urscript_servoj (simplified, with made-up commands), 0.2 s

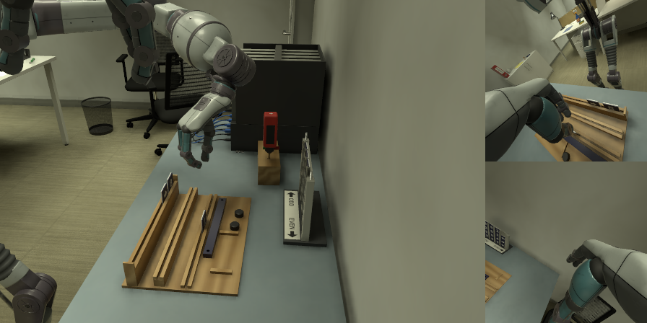R joints 16 124 23 119 102 -58 45, 605 -339 1340, 0 0 -100, 100 0 0, 119, tips 21 -14 152, 30 130 154, 6 130 155. L joints 112 48 -102 98 126 -74 -91, 621 156 970, 3 -2 -100, 66 75 0, 13, tips 21 -41 153, 30 -75 155, 6 -75 154. Torso joints 488. Base. Camera 808 -720 1433, -7 88 -47, 100 8 0
right: servoj([0.2803, 2.1650, 0.4063, 2.0773, 1.7755, -1.0082, 0.7811])
right: rq_move(0)
right: set_thumb([0.021, -0.014, 0.152])
right: set_index([0.030, 0.130, 0.154])
right: set_middle([0.006, 0.130, 0.155])
left: servoj([1.9463, 0.8331, -1.7772, 1.7069, 2.1966, -1.2871, -1.5934])
left: rq_move(226)
left: set_thumb([0.021, -0.041, 0.153])
left: set_index([0.030, -0.075, 0.155])
left: set_middle([0.006, -0.075, 0.154])
set_torso([0.488])
set_base([0.000, 0.000, 0.0000])

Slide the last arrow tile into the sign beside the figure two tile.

right: servoj([0.2733, 2.1646, 0.4031, 2.0796, 1.7712, -1.0036, 0.7838])
left: servoj([1.9366, 0.8139, -1.7909, 1.7263, 2.1843, -1.3596, -1.6955])
left: set_thumb([0.021, -0.042, 0.153])
set_torso([0.491])
